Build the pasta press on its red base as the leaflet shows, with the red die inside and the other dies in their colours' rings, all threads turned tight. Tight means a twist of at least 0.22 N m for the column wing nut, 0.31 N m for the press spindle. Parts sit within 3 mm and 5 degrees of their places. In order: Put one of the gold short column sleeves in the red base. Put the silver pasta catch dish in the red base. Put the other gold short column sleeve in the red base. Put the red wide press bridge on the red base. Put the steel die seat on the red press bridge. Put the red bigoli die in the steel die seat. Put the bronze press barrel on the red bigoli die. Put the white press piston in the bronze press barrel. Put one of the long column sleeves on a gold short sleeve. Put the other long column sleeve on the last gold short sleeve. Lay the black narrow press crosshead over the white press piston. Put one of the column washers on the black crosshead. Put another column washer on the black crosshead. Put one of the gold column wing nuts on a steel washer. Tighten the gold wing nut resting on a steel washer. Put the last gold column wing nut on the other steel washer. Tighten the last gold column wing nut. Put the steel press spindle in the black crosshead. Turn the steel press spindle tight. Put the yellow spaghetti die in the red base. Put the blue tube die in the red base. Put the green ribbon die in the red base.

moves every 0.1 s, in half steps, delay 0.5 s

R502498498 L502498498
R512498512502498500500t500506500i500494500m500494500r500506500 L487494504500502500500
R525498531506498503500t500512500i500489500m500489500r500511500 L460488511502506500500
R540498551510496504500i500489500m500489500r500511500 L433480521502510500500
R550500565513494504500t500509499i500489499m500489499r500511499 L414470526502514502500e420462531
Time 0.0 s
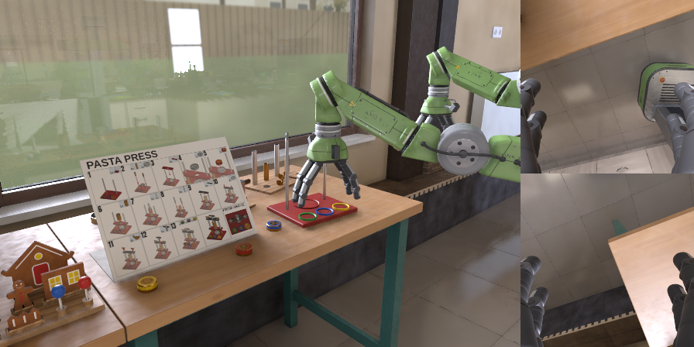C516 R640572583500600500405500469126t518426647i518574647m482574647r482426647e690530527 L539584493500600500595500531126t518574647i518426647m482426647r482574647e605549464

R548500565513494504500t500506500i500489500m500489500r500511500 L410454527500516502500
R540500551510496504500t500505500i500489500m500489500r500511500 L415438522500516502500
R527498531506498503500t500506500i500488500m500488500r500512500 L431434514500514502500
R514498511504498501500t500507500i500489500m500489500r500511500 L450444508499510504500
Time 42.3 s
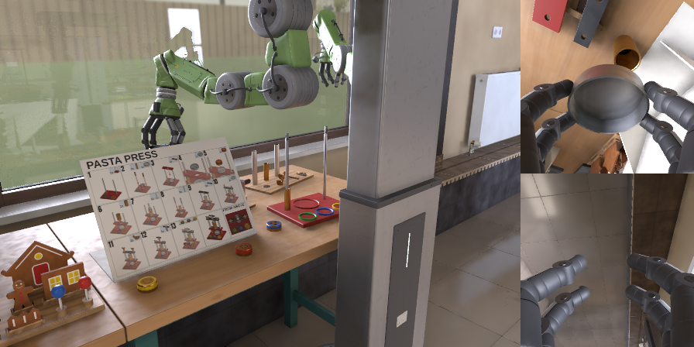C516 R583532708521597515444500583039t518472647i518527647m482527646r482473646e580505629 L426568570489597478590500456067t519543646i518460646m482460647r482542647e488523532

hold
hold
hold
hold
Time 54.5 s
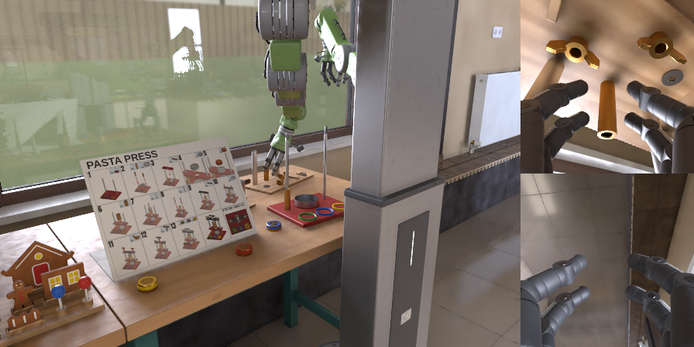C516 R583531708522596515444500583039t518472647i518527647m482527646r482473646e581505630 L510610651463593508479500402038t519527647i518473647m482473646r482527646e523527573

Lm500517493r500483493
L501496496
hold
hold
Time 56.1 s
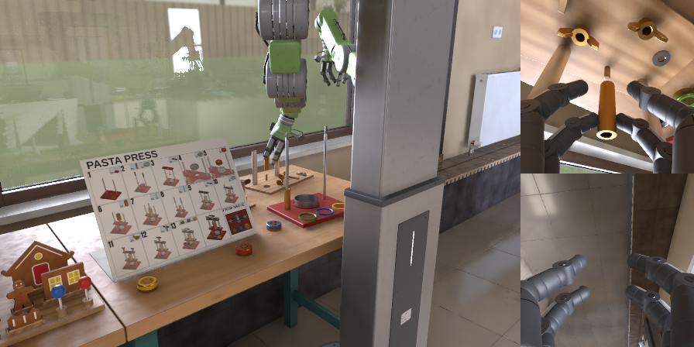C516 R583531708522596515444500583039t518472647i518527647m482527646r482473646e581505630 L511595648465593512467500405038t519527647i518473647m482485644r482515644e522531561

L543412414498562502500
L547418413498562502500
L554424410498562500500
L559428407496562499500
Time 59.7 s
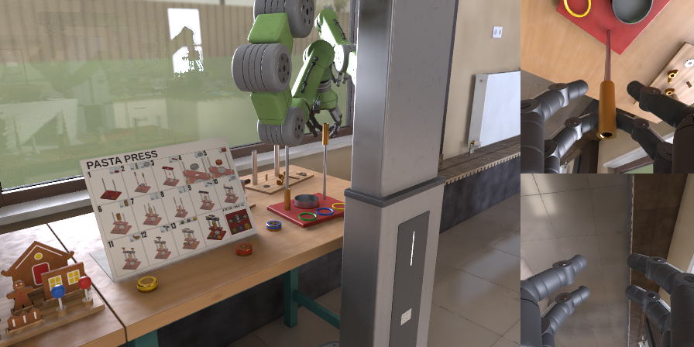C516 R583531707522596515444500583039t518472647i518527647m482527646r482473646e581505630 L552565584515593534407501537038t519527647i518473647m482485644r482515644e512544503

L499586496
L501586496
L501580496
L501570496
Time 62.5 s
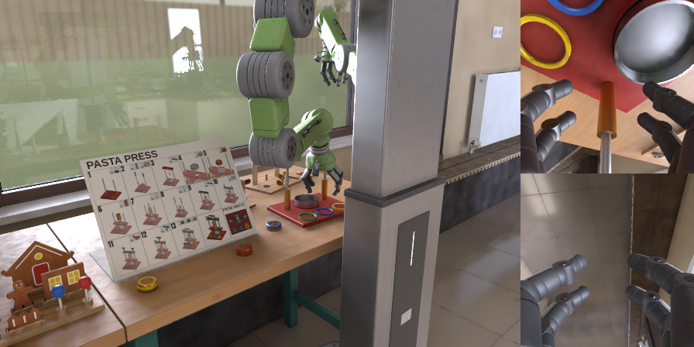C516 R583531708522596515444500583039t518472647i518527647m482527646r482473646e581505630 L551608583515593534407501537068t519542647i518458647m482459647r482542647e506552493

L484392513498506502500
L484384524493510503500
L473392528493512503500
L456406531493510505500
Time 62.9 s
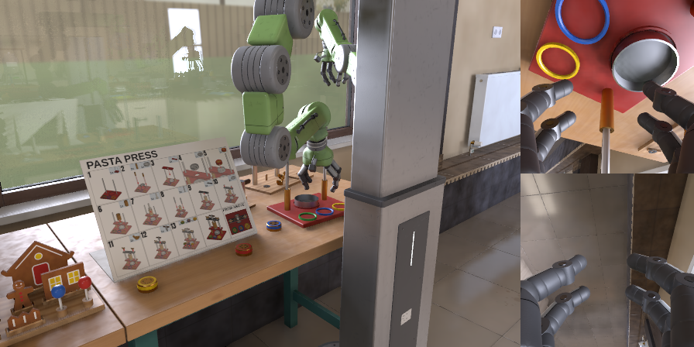C516 R583531707522596515444500583039t518472647i518527647m482527646r482473646e581505630 L547599574515593534407501538068t519542647i518458647m482458647r482542647e502549485

L429430535493510505500
L406448539493512505500
L386468539493512505500
L376484540493512505500
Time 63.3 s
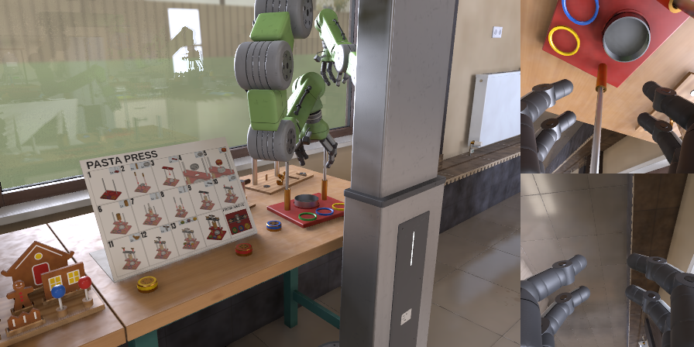C516 R583531707522596515444500583039t518472647i518527647m482527646r482473646e581505630 L543577578516594531410501543068t519542647i518458647m482458647r482542647e508546491

L370500539493512505500
L370508537493512507500e486484569
L370516535492512509500
L372520535494514509500
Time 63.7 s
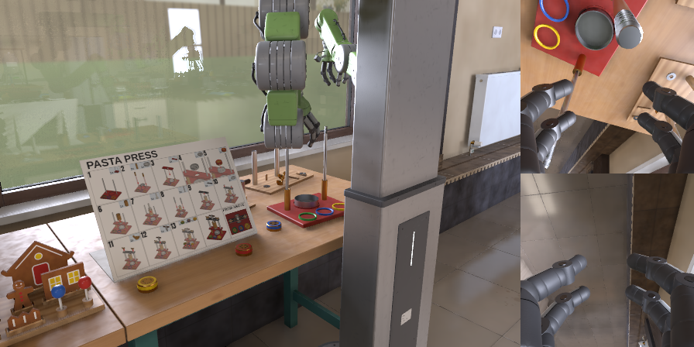C516 R583531707522596515444500583039t518472647i518527647m482527646r482473646e581505630 L525566585516596524414501551068t519542647i518458647m482458647r482542647e515542502

L371526533495514507500
L371528531495512507500
L373530531492512509500
L373532531492512511500e440492569
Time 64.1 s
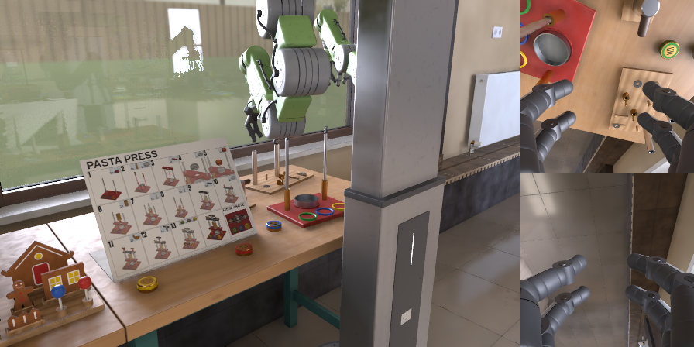C516 R583531708522596515444500583039t518472647i518527647m482527646r482473646e581505630 L499567594515597518419502558068t519542647i518458647m482458647r482542647e512538516

L373536529494512511500e437488562
L376540527494512511500
L378548526494512511500
L381554522494514511500
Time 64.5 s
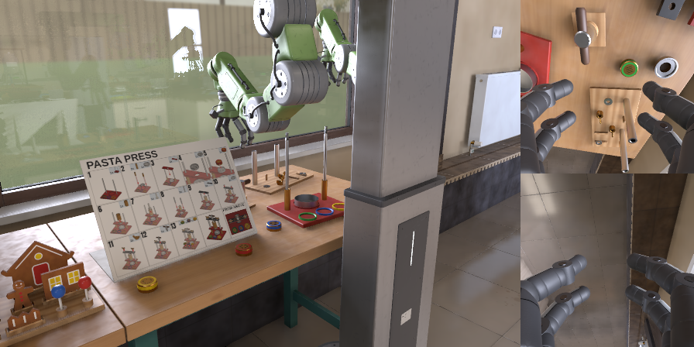C516 R583531707522596515444500583039t518472647i518527647m482527646r482473646e581505630 L473573600512599511425502566068t519542647i518458647m482458647r482542647e502538531

L392568512496514511500
R501498496 L404578504496512511500
L421586497496508510500
L436586493498506510500
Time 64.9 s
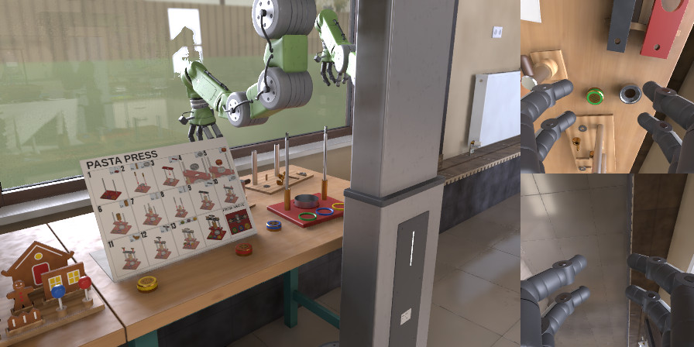C516 R583531708522596515444500583039t518472647i518527647m482527646r482473646e581505630 L447581606508600505431502572068t519542647i518458647m482458647r482542647e488535543

L457574493
L476554496
L490528498
hold
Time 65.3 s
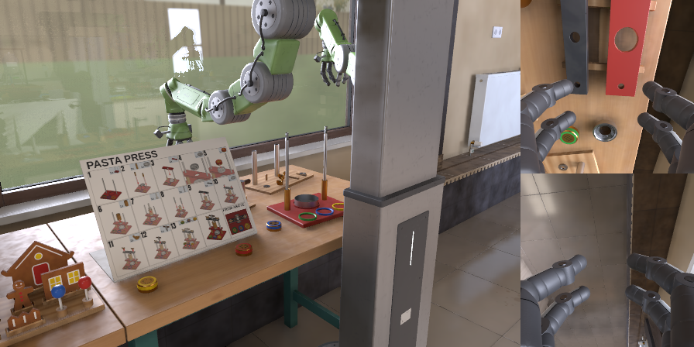C516 R583531708522596515444500583039t518472647i518527647m482527646r482473646e581505630 L427597608504600500437502578068t519542647i518458647m482458647r482542647e477534550

L500500500
L502500498
L502504498
L504522501
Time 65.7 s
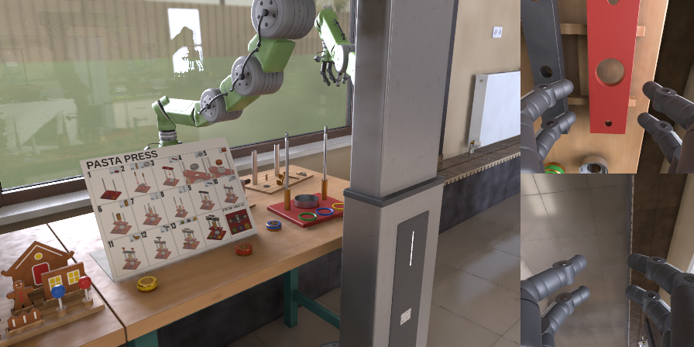C516 R583531707522596515444500583039t518472647i518527647m482527646r482473646e581505630 L420608607501600499438501579068t519542647i518458647m482458647r482542647e473534552

L504542501
L504546501
L502538498
L502522498
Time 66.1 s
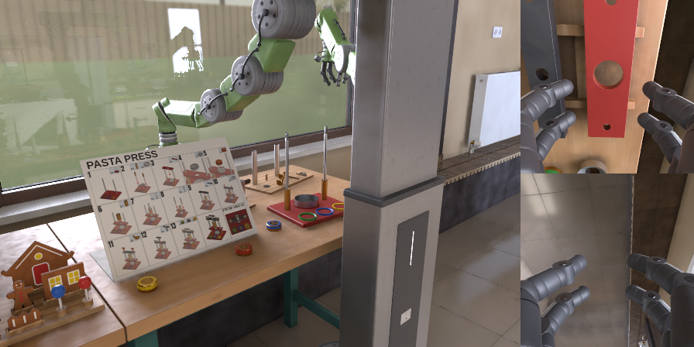C516 R583531707522596515444500583039t518472647i518527647m482527646r482473646e581505630 L420609607500600500438500579068t519542647i518458647m482458647r482542647e473534552

hold
hold
hold
Lt500497500i500503500m500503500r500497500
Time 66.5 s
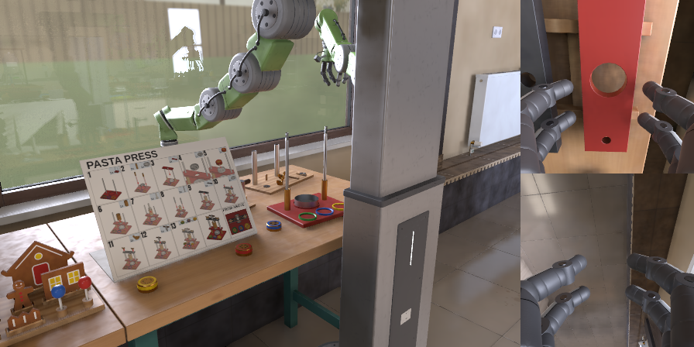C516 R583531708522596515444500583039t518472647i518527647m482527646r482473646e581505630 L421617608500600500438501579068t519542647i518458647m482458647r482542647e472533554

Lt500492500i500508500m500508500r500492500
Lt500488500i500512500m500512500r500488500
Lt500488500i500512500m500512500r500493500
Lt500494500i500501500m500511500r500500499
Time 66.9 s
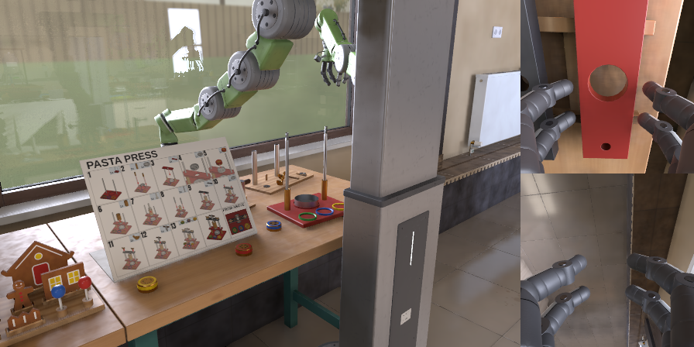C516 R583531707522596515444500583039t518472647i518527647m482527646r482473646e581505630 L421618608500600500438500579068t519542647i518458647m482458647r482542647e471533554

Lt500488497i500519496m500516497r500481496
Lt500475491i500537487m500534489r500463488
Lt500464485i500549476m500546479r500451479
Lr500456481
hold
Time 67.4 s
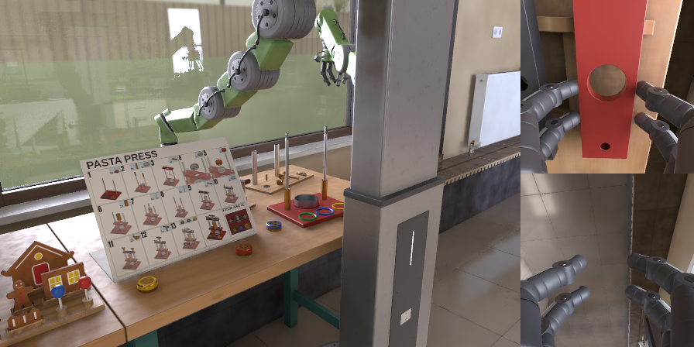C516 R583531708522596515444500583039t518472647i518527647m482527646r482473646e581505630 L420618608500600500438500579052t519533647i518465647m482465647r482538647e471533554

hold
L506478501
L513454506
L529424523
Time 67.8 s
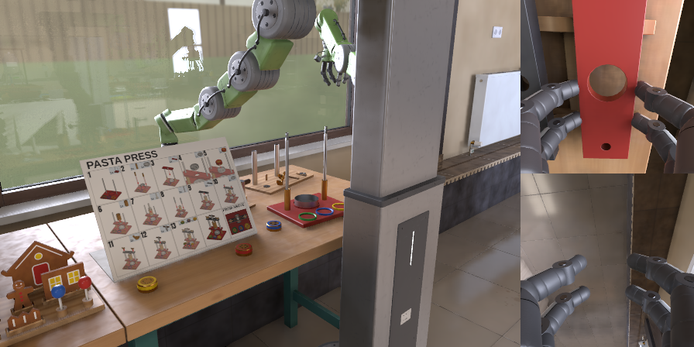C516 R583531707522596515444500583039t518472647i518527647m482527646r482473646e581505630 L421618608500600500438500579049t519532646i518467647m482467646r482532646e471533554

L551404535500502502500
L565394548e531494520
L570394553500502500500
L570398555
L564406552500502500500
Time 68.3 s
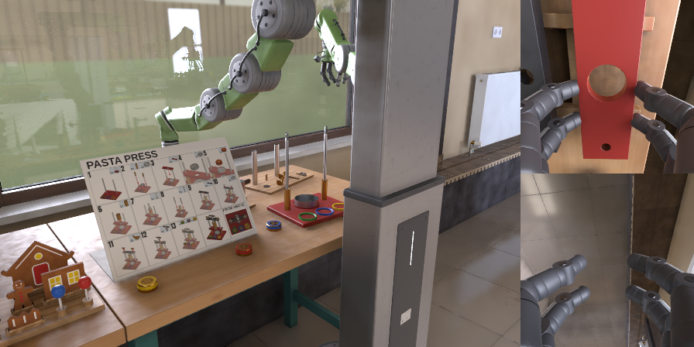C516 R583531708522596515444500583039t518472647i518527647m482527646r482473646e581505630 L422613609500600500438500579049t519532646i518467647m482467646r482532646e475535553

L550426541
L536448528498502498500
L518470513
L506484503
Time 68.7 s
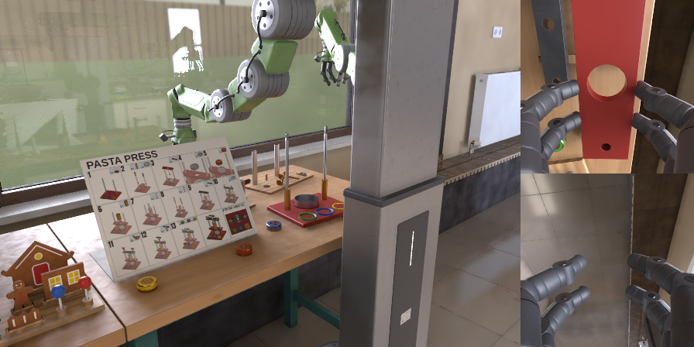C516 R583531707522596515444500583039t518472647i518527647m482527646r482473646e581505630 L435593619499600500439499579049t519532646i518467647m482467646r482532646e481533556

hold
hold
hold
B494505500
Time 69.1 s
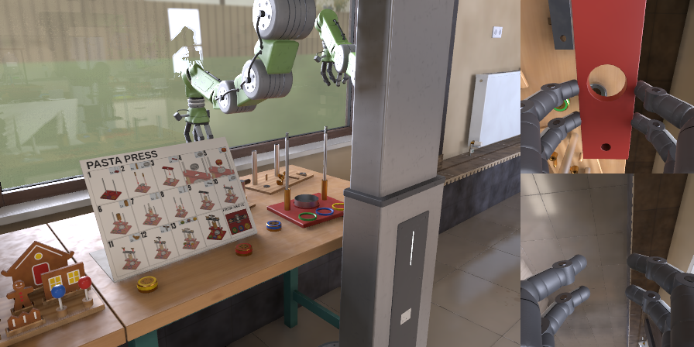C516 R583531708522596515444500583039t518472647i518527647m482527646r482473646e581505630 L445580627500600500440500580049t519532646i518467647m482467646r482532646e484528561

B484513500
L501496492 B472523500
B462531500
B455537500
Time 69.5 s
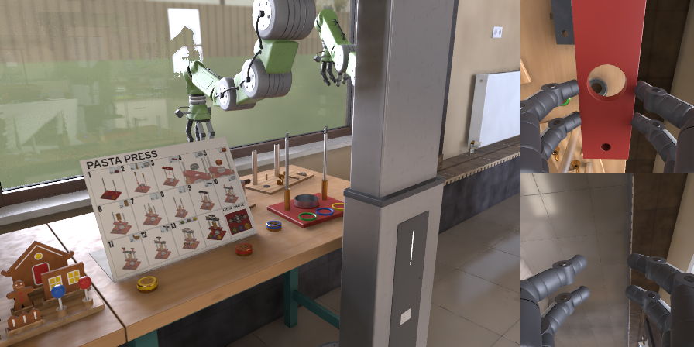C516 R583531708522596515444500583039t518472647i518527647m482527646r482473646e581505630 L445579627500600500440500580049t519532646i518467647m482467646r482532646e484527561

B451541500
B452541500
B455538500
B461532500
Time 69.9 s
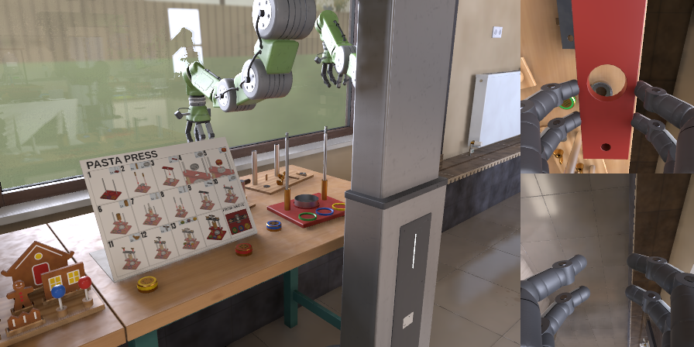C516 R583532700522596514444501583039t518472647i518527647m482527646r482473646e581505616 L445580619500600499440501580049t519532646i518467647m482467646r482532646e484528548

B470524500
L503498507500500502500 B481515500
hold
hold
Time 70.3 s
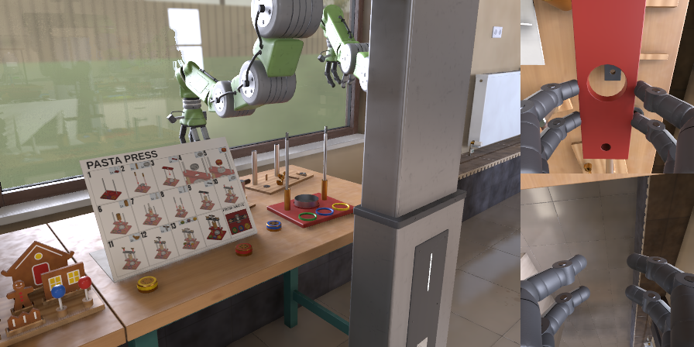C516 R582530670522596516444499583039t518472647i518527647m482527646r482473646e580505592 L444579590500600500440500580049t519532646i518467647m482467646r482532646e483527523

hold
hold
hold
hold
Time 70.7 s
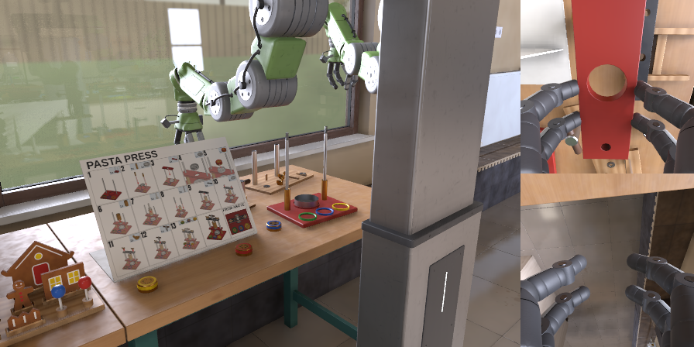C516 R582530657522596516444499583039t518472647i518527647m482527646r482473646e580505580 L443579577500600500440500580049t519532646i518467647m482467646r482532646e483527512

hold
hold
L500498498
hold
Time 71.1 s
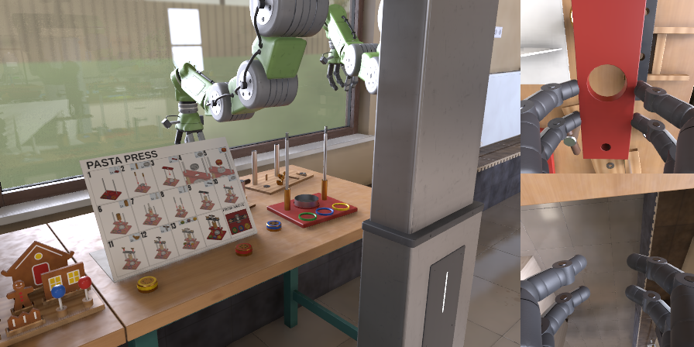C516 R582532660522596515444500583039t518472647i518527647m482527646r482473646e581505581 L444580579500600500440500580049t519532646i518467647m482467646r482532646e483527512

hold
L516486503
L541472509
L573456523500502500500
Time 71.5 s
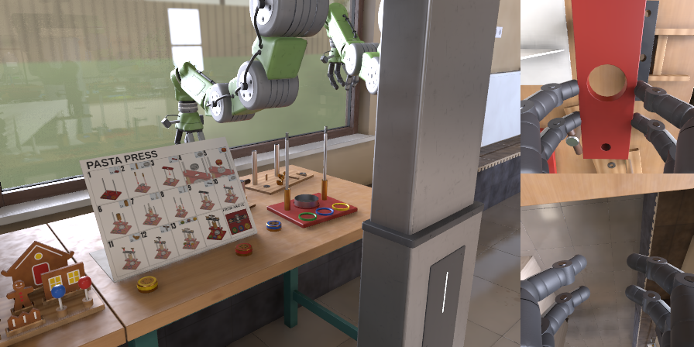C516 R582530657522596515444500583039t518472647i518527647m482527646r482473646e580505580 L444579577500600500440500580049t519532646i518467647m482467646r482532646e483528511

L598444531
L613434540500502500500
L619432543500502500500
L623432539500504500500
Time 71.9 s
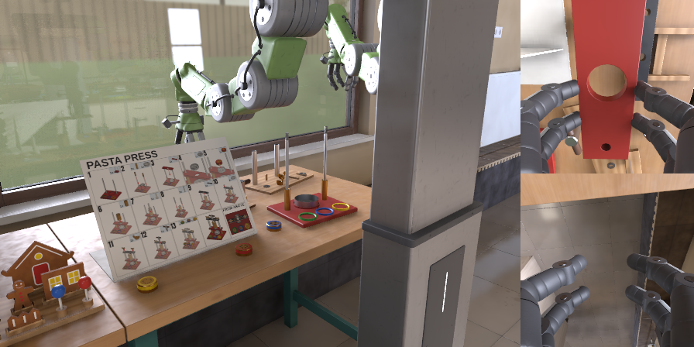C516 R582531658522596515444500583039t518472647i518527647m482527646r482473646e581505580 L446578579500600500440500580049t519532646i518467647m482467646r482532646e485527512

L622432533
L627434520
L629436508498502500500
L633444494498504498500
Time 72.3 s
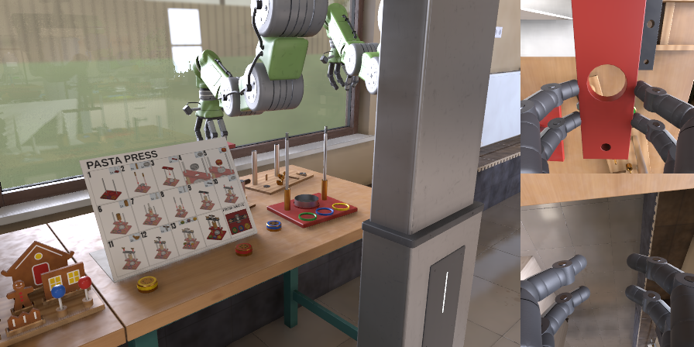C516 R582531658522596515444500583039t518472647i518527647m482527646r482473646e580505580 L466567586499600500441499581049t519532646i518467647m482467646r482532646e494522516

L635448484
L637464473
L638476467500502500500
L626498461498504500500
